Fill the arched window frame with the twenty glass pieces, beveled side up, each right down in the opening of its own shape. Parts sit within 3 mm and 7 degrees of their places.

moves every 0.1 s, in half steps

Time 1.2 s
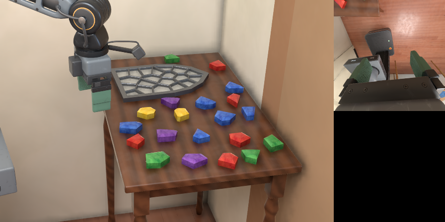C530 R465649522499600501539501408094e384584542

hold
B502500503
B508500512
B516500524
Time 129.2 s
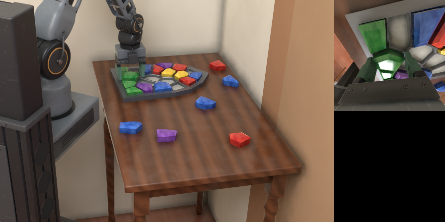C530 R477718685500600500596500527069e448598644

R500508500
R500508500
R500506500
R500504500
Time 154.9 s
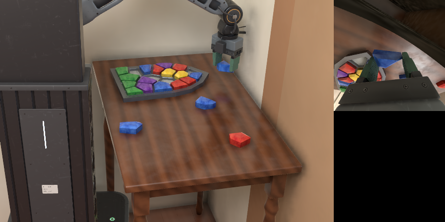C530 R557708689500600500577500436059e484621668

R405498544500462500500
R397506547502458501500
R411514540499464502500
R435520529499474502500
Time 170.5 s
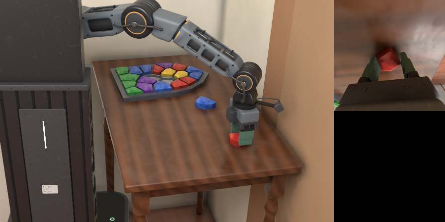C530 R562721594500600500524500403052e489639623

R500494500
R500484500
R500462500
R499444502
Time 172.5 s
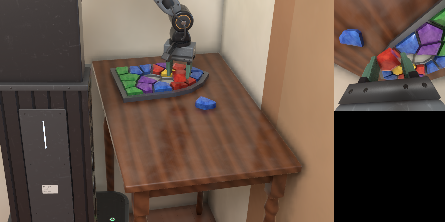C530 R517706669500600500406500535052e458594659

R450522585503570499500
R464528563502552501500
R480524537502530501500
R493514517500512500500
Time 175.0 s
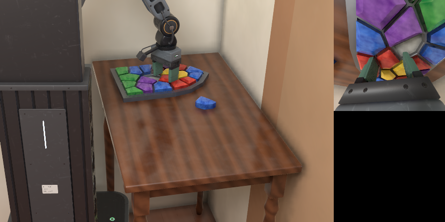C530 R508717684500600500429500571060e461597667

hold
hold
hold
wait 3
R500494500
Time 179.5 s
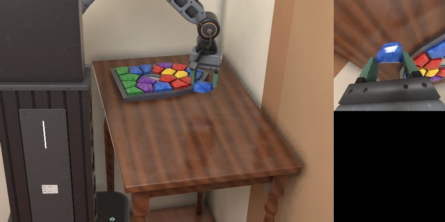C530 R537706653500600500402500520060e471603652

R461498531500420500500
R458498532500416500500
R458500532499416502500
R456500531499416502500
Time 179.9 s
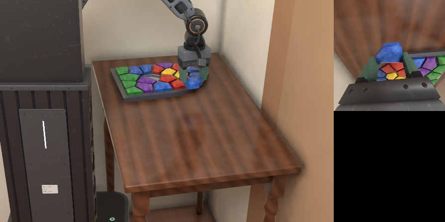C530 R528706660500600500409500458060e466599655

R457500534500416500500
R455500533500416500500
R458498532500414500500
R458498532499414502500
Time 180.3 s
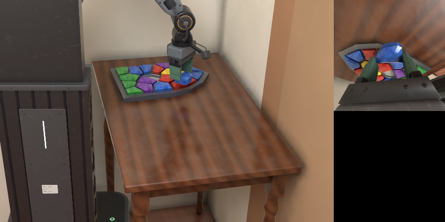C530 R519706667500600500453500412060e460595658

R456500531497414501500
R455500533500416500500
R457500534500416500500
R458500532500414500500
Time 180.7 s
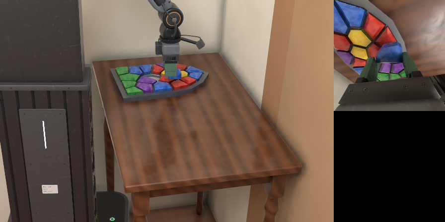C530 R509706675500600500515500401060e455592660

R458498532500414500500
R458498532500416500500
R458500532499416502500
R458506532499418502500
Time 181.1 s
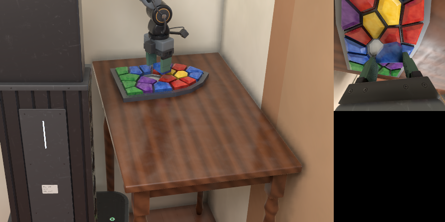C530 R500706682500600500572500430060e450590662

R461512529500424500500
R468520523500438500500
R478524517500456500500
R487518510500476500500
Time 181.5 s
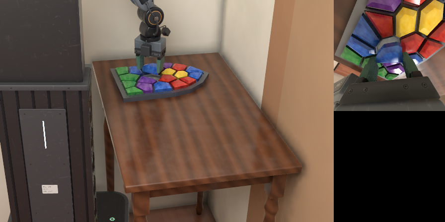C530 R494711686500600500594500465060e449591665

R497510503500490500500
hold
R500500500
hold
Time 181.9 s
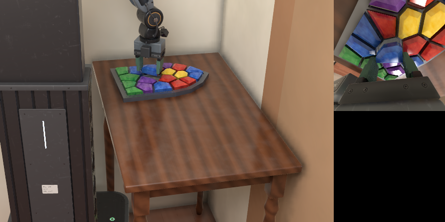C530 R493711686500600500595500467060e450591666

hold
R500500500
R500504500
R500508500
R500508500
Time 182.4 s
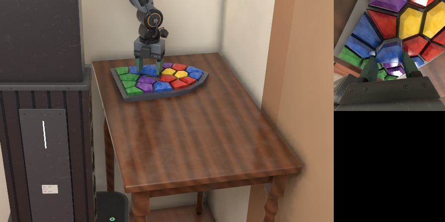C530 R493713686500600500594500467060e451591666

R500508500
R500508500
R500508500
R500508500
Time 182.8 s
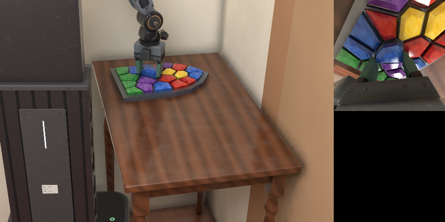C530 R493714686500600500594500467060e452592667

R500508500
R500508500
R500506500
R500504500
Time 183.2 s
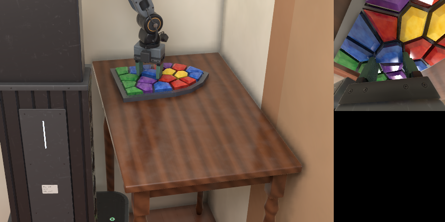C530 R493716686500600500594500467060e454593668

R500504500500500500510
R500502500500500500504
hold
hold
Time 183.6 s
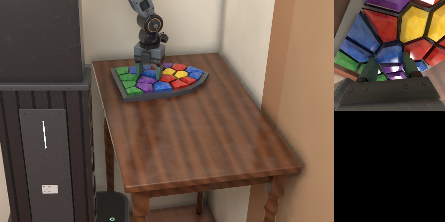C530 R494717686500600500594500467062e454593668

hold
hold
hold
hold
R500496500
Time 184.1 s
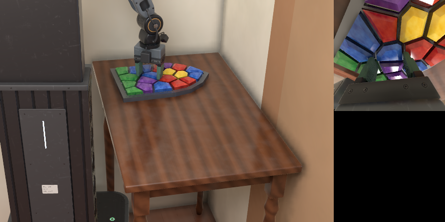C530 R494717686500600500594500467064e454593668

R500488500500500500506
R500468500
R498452499
R489440495
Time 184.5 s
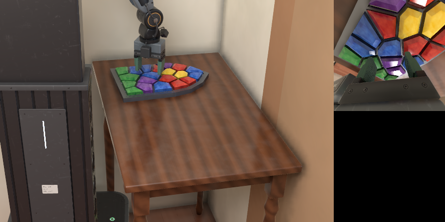C530 R493712686500600500594500467070e449590665

R480434491
R466432483
R457434479
R458438480500500500500
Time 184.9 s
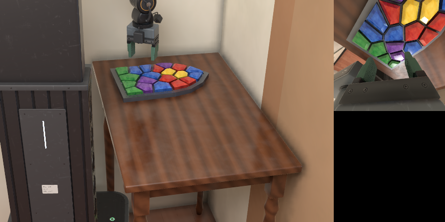C530 R487696683500600500594500467070e432585658

R467446486
R482464492
R493482497
R500492500
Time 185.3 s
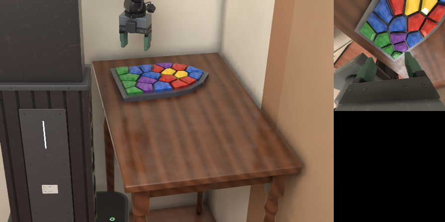C530 R482687681500600500595500467070e422583653

hold
hold
hold
hold
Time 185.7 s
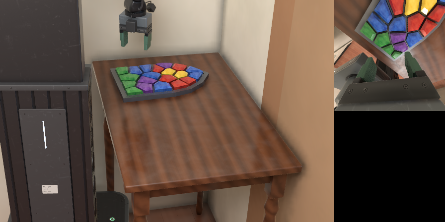C530 R482687681500600500595500467070e422583653

hold
hold
hold
hold
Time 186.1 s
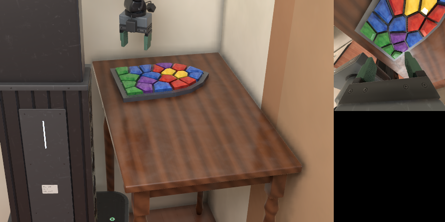C530 R482687681500600500595500467070e422583653

done
